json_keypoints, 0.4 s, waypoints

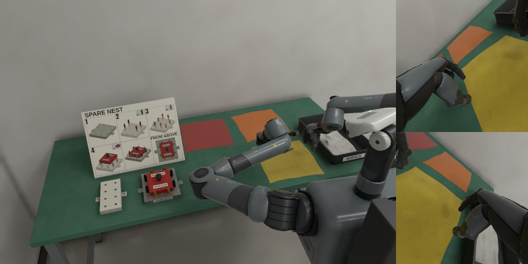R 568 -107 896, 0 0 -100, 100 2 0, 27, tips 17 16 123, 26 76 125, 6 44 75, -13 40 67. L 560 96 895, 0 0 -100, -100 -4 0, 27, tips 17 -17 123, 26 -76 125, 6 -44 75, -13 -40 67. Base. Camera -481 495 1778, 81 -8 -58, -13 -99 -6
{"right": {"points": [567.5, -107.1, 1015.6, 544.1, -107.8, 895.6, 591.0, -106.6, 895.6], "thumb": [16.9, 16.3, 123.4], "index": [26.1, 75.6, 125.1], "middle": [5.6, 43.8, 75.1], "ring": [-13.1, 40.2, 66.6]}, "left": {"points": [559.9, 95.9, 1015.2, 536.6, 95.0, 895.2, 583.3, 96.8, 895.3], "thumb": [17.2, -16.7, 123.5], "index": [26.2, -76.2, 125.0], "middle": [5.6, -43.8, 75.0], "ring": [-13.1, -40.3, 66.8]}, "base": [0.0, 0.0, 0.000]}

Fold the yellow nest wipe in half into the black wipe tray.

{"right": {"points": [570.1, -107.8, 984.2, 546.8, -108.3, 864.2, 593.7, -107.2, 864.3], "thumb": [17.0, 16.0, 123.5], "index": [25.6, 75.9, 125.1], "middle": [5.6, 43.7, 75.8], "ring": [-13.2, 39.7, 66.4]}, "left": {"points": [562.4, 94.1, 983.6, 539.7, 93.2, 863.5, 586.3, 94.6, 863.8], "thumb": [17.3, -17.8, 123.5], "index": [26.2, -76.8, 124.9], "middle": [5.6, -43.6, 75.0], "ring": [-13.2, -40.4, 66.8]}, "base": [-0.2, 0.0, 0.000]}
